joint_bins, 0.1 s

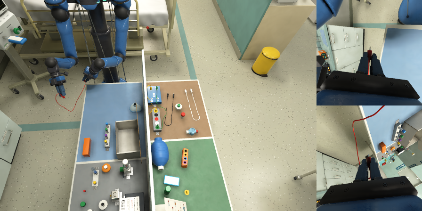R joints 12 10 127 17 -95 14, 567 -250 212, 68 16 -71, 16 92 36, 13. L joints -29 13 115 38 -107 38, 407 -116 170, -8 -64 -77, 14 75 -64, 13. Torso joints 703. Base. Camera 1471 251 1338, -54 11 -83, 14 99 4

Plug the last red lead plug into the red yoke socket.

130 127 130 127 129 125 0 121 125 141 120 129 115 0 128 128 128 128
